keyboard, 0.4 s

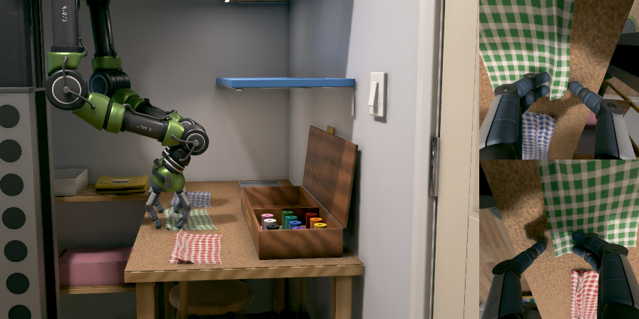R -193 392 1581, 0 100 0, 100 0 8, 39, tips 0 -28 146, 12 28 146, -12 28 146. L -216 393 1769, 1 100 0, -100 1 -9, 30, tips 0 25 145, 12 -23 146, -12 -23 146. Base. Camera 410, 0 14 99, 100 1 0

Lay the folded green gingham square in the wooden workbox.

R> x7 thumb 0 4 0 index 0 -4 0 middle 0 -4 0 L> r1 x6 thumb 0 -4 0 index 0 4 0 middle 0 4 0
